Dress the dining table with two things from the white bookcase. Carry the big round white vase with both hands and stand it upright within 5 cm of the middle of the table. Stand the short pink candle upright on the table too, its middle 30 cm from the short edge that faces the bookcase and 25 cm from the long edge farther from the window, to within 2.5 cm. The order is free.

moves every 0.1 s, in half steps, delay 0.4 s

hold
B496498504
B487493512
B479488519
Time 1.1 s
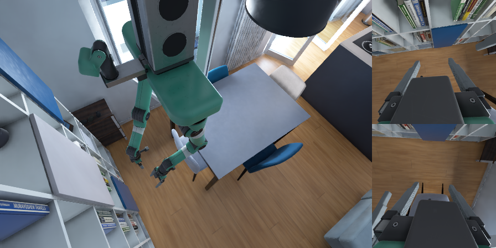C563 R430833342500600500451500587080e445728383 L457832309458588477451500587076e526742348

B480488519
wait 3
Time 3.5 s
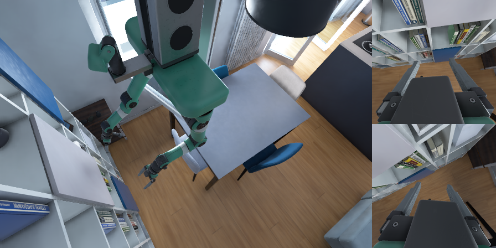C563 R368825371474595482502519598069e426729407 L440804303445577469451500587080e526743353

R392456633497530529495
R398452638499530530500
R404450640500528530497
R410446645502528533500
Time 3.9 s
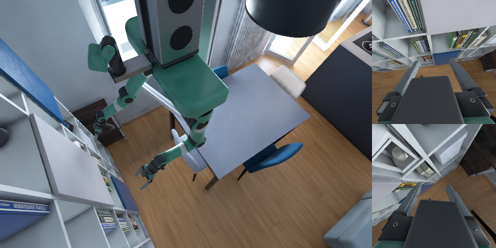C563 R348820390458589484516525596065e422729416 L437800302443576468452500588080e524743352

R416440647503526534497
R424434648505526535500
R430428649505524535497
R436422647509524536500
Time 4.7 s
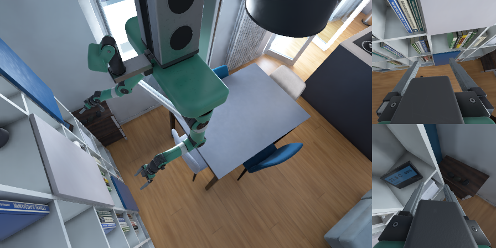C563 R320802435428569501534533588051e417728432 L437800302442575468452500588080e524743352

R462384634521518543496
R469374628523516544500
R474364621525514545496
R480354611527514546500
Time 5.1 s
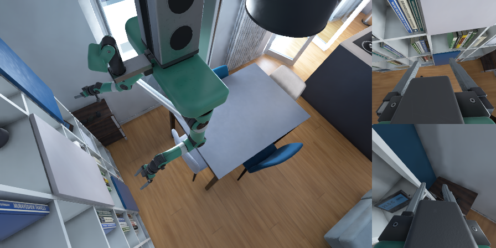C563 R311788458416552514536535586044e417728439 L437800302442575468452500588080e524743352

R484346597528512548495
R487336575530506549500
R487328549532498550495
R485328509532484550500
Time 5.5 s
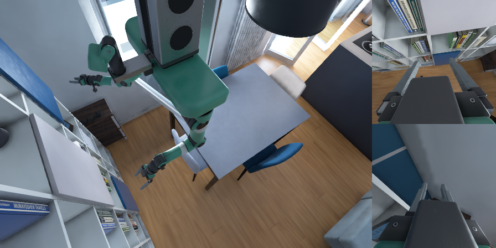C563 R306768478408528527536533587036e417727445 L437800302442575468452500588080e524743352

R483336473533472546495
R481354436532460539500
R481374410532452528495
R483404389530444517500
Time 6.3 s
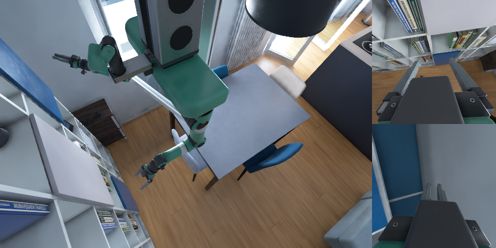C563 R300719480404474509505514599016e416724452 L437800302442575468452500588080e524743352

R498542419525458456500
R500558446524468447500
R504568469524480443492
R507568494522490442500
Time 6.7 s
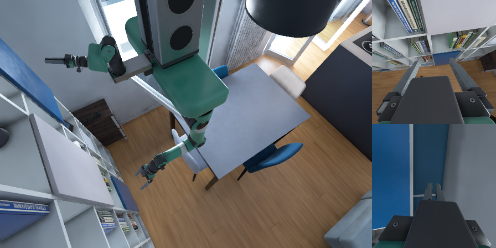C563 R299712461405480475475500597008e414721453 L437800302442575468452500588080e524743352

R510562508519498447500
R507544514513502462500
hold
hold
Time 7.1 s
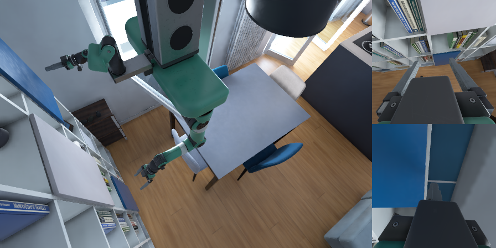C563 R299721452410510458458498591000e411718455 L437800302442575468452500588080e524743352

hold
hold
hold
R489500491
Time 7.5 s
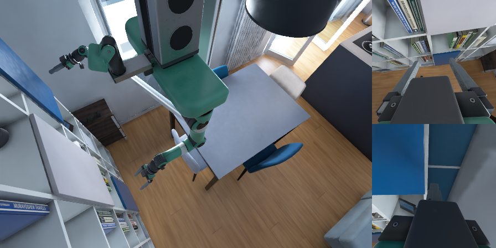C563 R300728453414530460458500591000e409716455 L437800302442575468452500588080e524743352

R476500484
R464500472
R455500467
R451500462
R448498464
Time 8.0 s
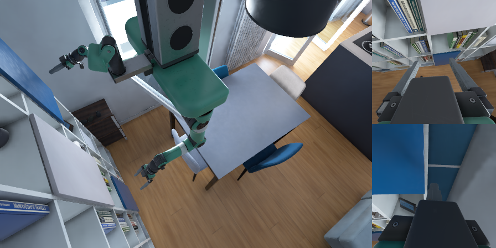C563 R299728453414531460458500591000e409715455 L437800302442575468452500588080e524743352

R460500466500500500500
R474500470
R488500476
R495500481
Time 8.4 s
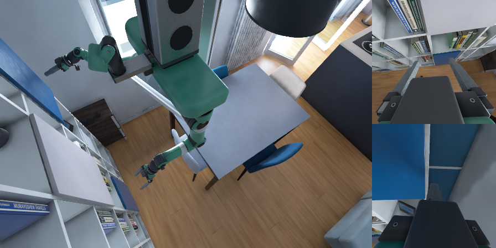C563 R293728449414531460458500591000e404710454 L437800302442575468452500588080e524743352

hold
hold
R501500498
hold
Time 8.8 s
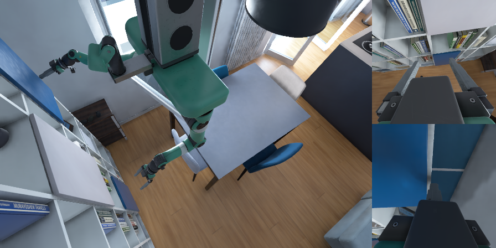C563 R288728443414531460458500591000e399704452 L437800302442575468452500588080e524743352

hold
hold
R501500498
R503500493
R505500487
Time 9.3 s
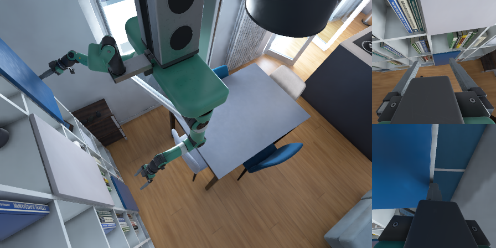C563 R288728442414531460458500591000e399705451 L437800302442575468452500588080e524743352

R509500484
R510500480
R508500480
R509500482
R511500485
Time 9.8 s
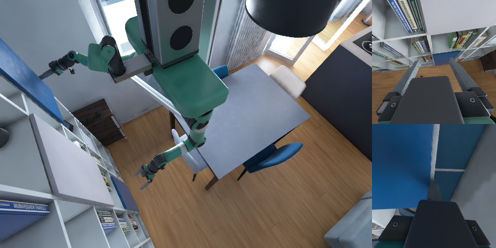C563 R288728442413531461458500591000e400706450 L437800302442575468452500588080e524743352

R517500490
R525500493
R535500499497494501500
R542500502
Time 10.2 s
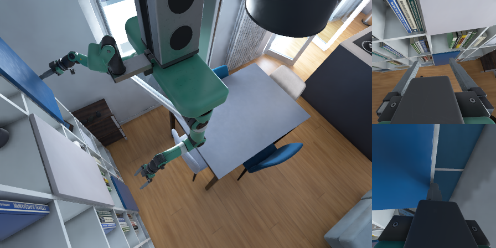C563 R288728442413531462460499592000e401708449 L436800303442575468452500588080e524743352

R550500505
R558500506497494501500
R565500509
R572500510
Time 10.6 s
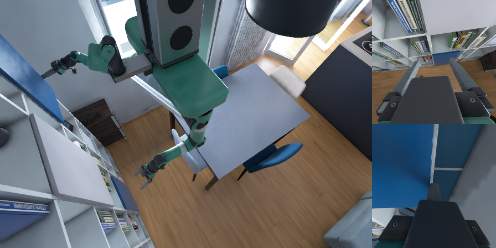C563 R291728444413531462460499592000e403711450 L436800303442575468452500588080e524743352

R572500510497492501500
R569500507498492499500
R559500505
R546500499
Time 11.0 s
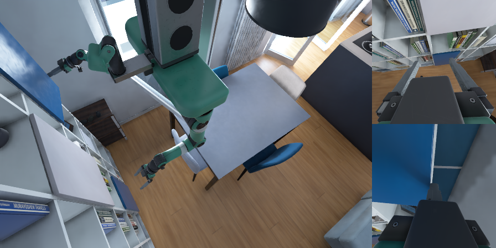C563 R300728448413531462460500592000e409718451 L437800303442575468452500588080e524743352

R530500495500494500500
R516500492500494500500
hold
hold
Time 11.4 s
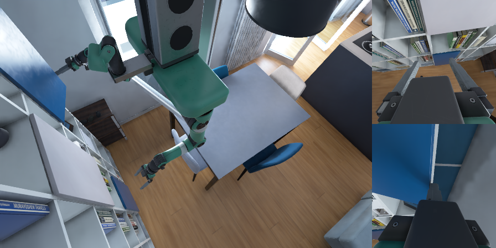C563 R310728451413531461459500591000e416724452 L437800303442575468452500588080e524743352

hold
R499502497
R496502498498494499500
R488506504498492499500
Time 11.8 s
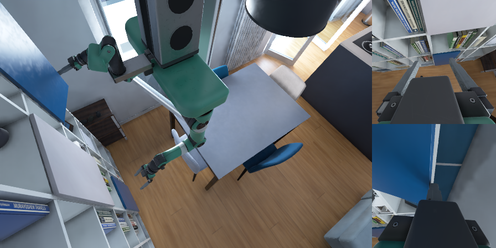C563 R312728452414531460458499591000e419726453 L437800302442575468452500588080e524743352

R478510506499492497500
R460514497502490494500
R447514481503486493500
R453520468504484491500
R473524465506484492500
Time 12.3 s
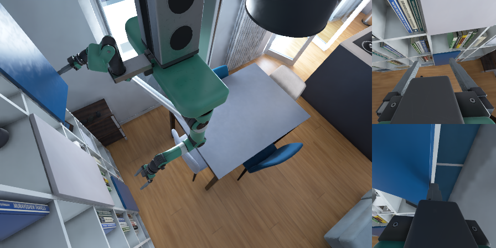C563 R311728452415531457455500589000e418725454 L437800302442575468452500588080e524743352

R512530477506488492500
R545534490505490493500
R577538501503492493500
R597542505502492494500
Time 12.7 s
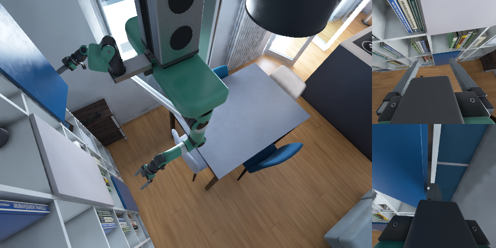C563 R304731449420535452449501586000e410717456 L437800302442575468452500588080e524743352

R615544504502492496500
R629544501501490498500
R640538497500486500500
R647532489497482503500
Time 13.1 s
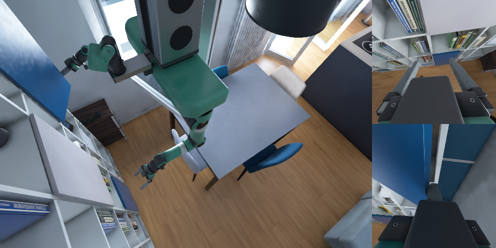C563 R310735449423538449445500583000e411718456 L436800303442575468452500588080e524743352

R650526477496476505500
R651520464493474506500
R649514449493470506500
R646510434493468506500
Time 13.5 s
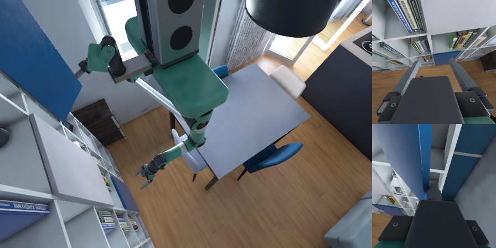C563 R330741449427540445440500580000e424729455 L437800302443575468452500588080e524743352

R639506419493466506500
R631504407493464506500
R620502398494466504500
R609500391495468502500
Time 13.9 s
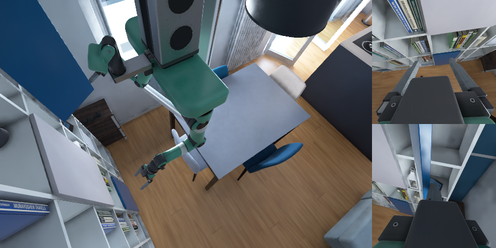C563 R353744443434536434430501571000e439737451 L437800302443575468452500588080e524743352

R592498397495474502500
R574498409497478501500
R550498430497484501500
R529498451500492500515
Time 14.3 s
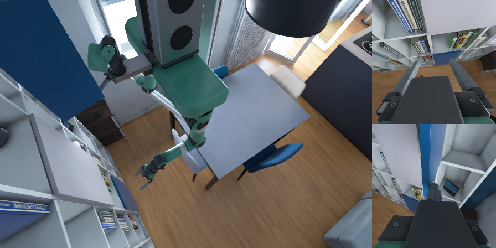C563 R373745429446532422418500557000e450742443 L437800302443575468452500588080e524743352

R494498478500504500500
R462496502500518500535
R427496524500532500500
R401494537500542500531
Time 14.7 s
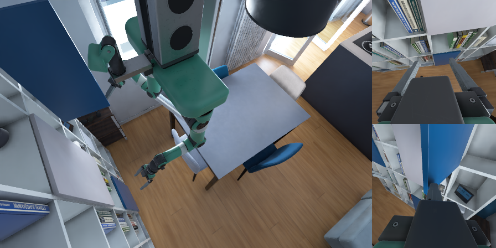C563 R384745415454531416412500548000e458744435 L437800302442575468452500588080e524743352

R383494543500548500500
R374492544500550500523
R369492539500552500500
R370492533500550500506
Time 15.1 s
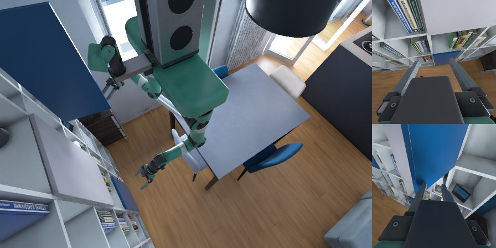C563 R378745415446531421417501556045e460744434 L437800302442575468452500588080e524743352

R388492525499542502500
R413492518499534502500
R445494512
hold
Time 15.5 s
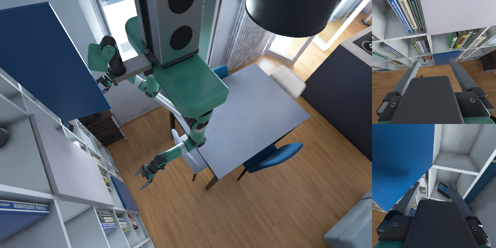C563 R359744422428531438435501576080e455743436 L437800302442575468452500588080e524743352

hold
hold
hold
R499484502499502502500
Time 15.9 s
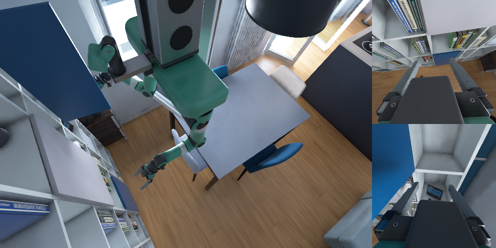C563 R345743424418531451449501586080e450743437 L437800302442575468452500588080e524743352

R499462502498502504500
R497426503497502507500
R496394505495502511500
R493374506494504515500
R493364506493504517500
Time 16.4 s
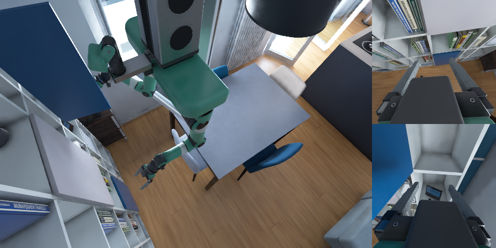C563 R344742425418530452450501587080e450743437 L437800302442575468452500588080e524743352

R495360507491504516500
R495358507491504516500
R496358505491502516500
R496358505491502516500
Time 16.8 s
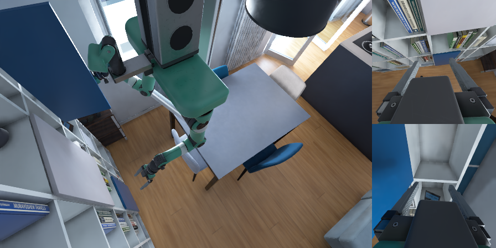C563 R344728425416525453451500587080e446742438 L437800302442575468452500588080e524743352

R496360505491502516500
R495364507493504517500
R496386505495504513500
R497414503495502511500
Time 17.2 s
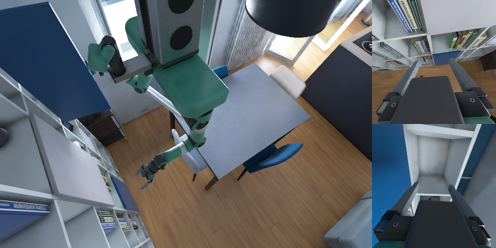C563 R343706426413516454453500588080e437739442 L437800302442575468452500588080e524743352

R497446501
hold
R500490500
hold
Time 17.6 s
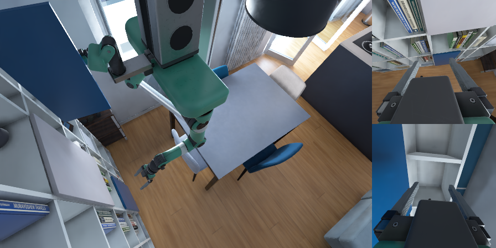C563 R342684428411507455455500589080e425732446 L437800302442575468452500588080e524743352

hold
hold
R504522476500486504497
R510542450500472511500
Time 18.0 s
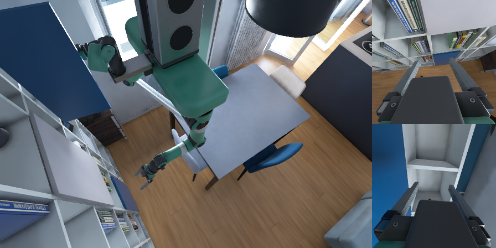C563 R342678428411504455455499589080e422729448 L437800302442575468452500588080e524743352

R521560428496458520500
R528564425490454529489
R535554441480462537500
R536542465470474542495
R530532500462492545500
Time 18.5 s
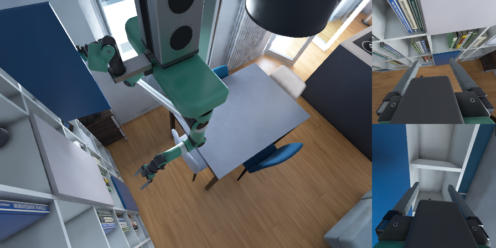C563 R342680425413502450450498587077e424731447 L437800302442575468452500588080e524743352

R522528531457508541495
R512532561456526534500
R505540582457538526495
R497552598461548516500
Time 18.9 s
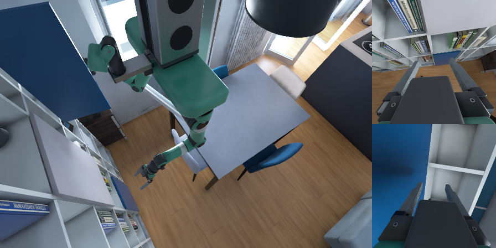C563 R347689414428483433433494574061e436738442 L437800302443575468452500588080e524743352

R493566607465554505496
R491582613472558495500
R492596614475560488496
R494610610479558478500
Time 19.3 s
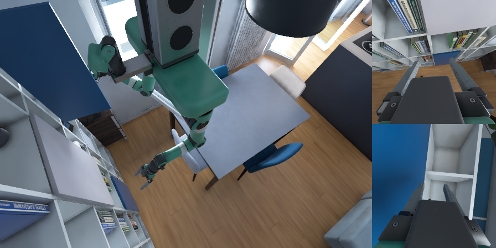C563 R350694421429454446440498580051e448742437 L437800302443575468452500588080e524743352

R498622605482556471495
R501636598485552463500
R507646587490548457496
R513656574492542451500
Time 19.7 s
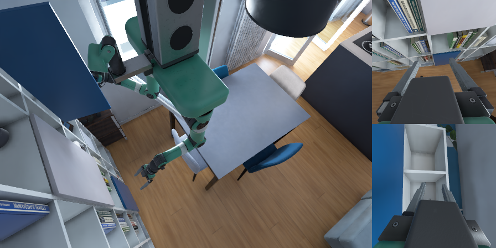C563 R349706438418447478466513593043e457744434 L437800302442575468452500588080e524743352

R518664561494536446495
R524670542494528441500
R529674525495520438495
R534676505496510436500
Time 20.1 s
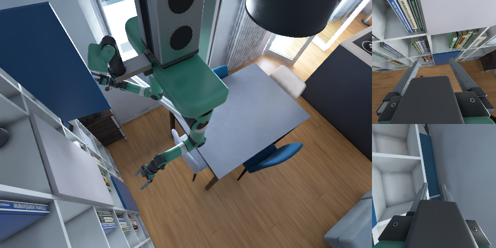C563 R349726454408461508498525597034e464744432 L437800302442575468452500588080e524743352

R541674491497502434496
R547664480496498436500
R552654478497496438495
R560648475497494438500
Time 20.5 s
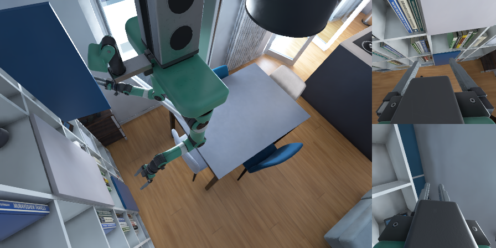C563 R352753462404491525522525594024e469744430 L437800302442575468452500588080e524743352

R568644472496492436495
R578638469494490435500
R585630468494490435500
R592620466494488435500
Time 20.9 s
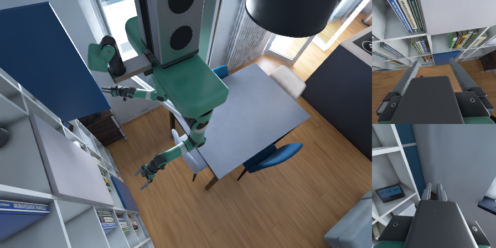C563 R359779460407525525530517594015e472743429 L437800302442575468452500588080e524743352

R596610466496488436491
R595594468495486439500
R590578470495486444500
R567554478497490460500
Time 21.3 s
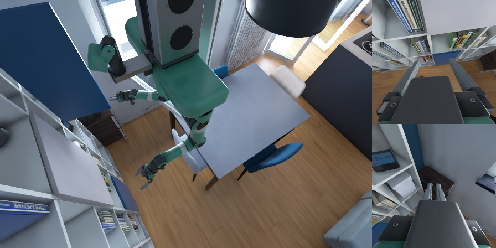C563 R370802456420556520530509595009e475743429 L437800302442575468452500588080e524743352

hold
R516512493500498489500
hold
hold
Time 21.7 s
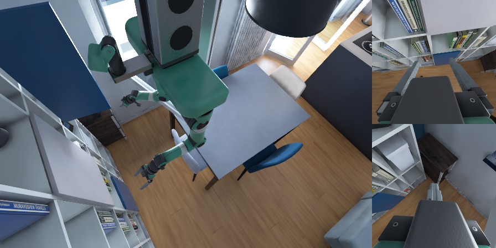C563 R385818450441580514525502597000e475743429 L437800302442575468452500588080e524743352

hold
hold
B500505500
B500516500
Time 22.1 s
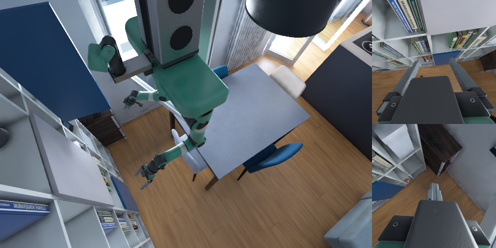C563 R390822449450586512523500597000e475743429 L437800302442575468452500588080e524743352

B500530500
B500542500
B500552500
B500559501
